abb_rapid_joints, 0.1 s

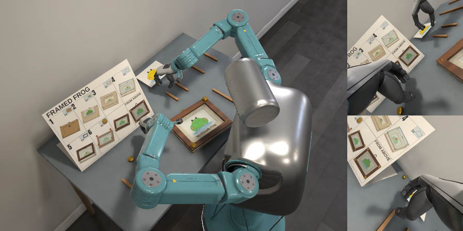R joints 128 55 -114 122 62 -70 80, 543 -234 97, 1 0 -100, 99 -11 1, 35, tips 14 22 124, 24 71 125, 7 72 126. L joints 127 33 -110 121 67 -55 68, 502 50 98, 1 0 -100, -86 51 -1, 34, tips 15 -22 124, 24 -71 125, 7 -71 125. Torso joints 190. Base. Camera 150 722 1234, 21 -56 -80, -94 -33 -1
T_ROB_R: MoveAbsJ [128.0,54.7,-113.7,122.1,62.5,-69.7,80.1], vmax, fine, tool0;
T_ROB_R: g_MoveTo 34.7;
T_ROB_R: Set_thumb [14.4,21.8,123.9];
T_ROB_R: Set_index [23.7,71.3,125.1];
T_ROB_R: Set_middle [7.0,71.6,125.6];
T_ROB_L: MoveAbsJ [126.5,32.8,-110.1,120.6,67.3,-55.0,68.0], vmax, fine, tool0;
T_ROB_L: g_MoveTo 34.2;
T_ROB_L: Set_thumb [15.4,-22.1,124.5];
T_ROB_L: Set_index [24.2,-71.4,125.3];
T_ROB_L: Set_middle [6.5,-71.2,125.5];
Set_torso [189.6];
Set_base [0.0,0.0,0.0];

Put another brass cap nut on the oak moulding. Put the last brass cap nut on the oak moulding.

T_ROB_R: MoveAbsJ [125.1,52.5,-113.4,111.2,64.5,-59.4,65.8], vmax, fine, tool0;
T_ROB_R: Set_thumb [14.6,21.9,123.9];
T_ROB_R: Set_index [23.6,71.4,125.1];
T_ROB_R: Set_middle [7.0,71.7,125.6];
T_ROB_L: MoveAbsJ [125.6,36.2,-111.3,120.9,62.9,-57.7,73.2], vmax, fine, tool0;
T_ROB_L: g_MoveTo 34.0;
T_ROB_L: Set_thumb [15.9,-22.3,124.8];
T_ROB_L: Set_index [24.2,-71.7,125.3];
T_ROB_L: Set_middle [6.6,-71.1,125.5];
Set_base [-0.2,0.0,0.0];
